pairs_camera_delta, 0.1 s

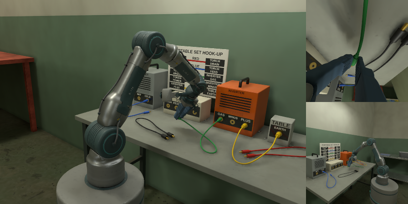R 136 81 1396, -36 70 62, -84 4 -54, 12. Base. Camera 1405, 2 -96 -29

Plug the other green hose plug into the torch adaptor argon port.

position x=+2 y=-11 z=+14 rotation rx=+0.6 ry=+9.8 rz=+2.3 grip=-12 | base forward=+0 left=+0 turn_left=+0.0
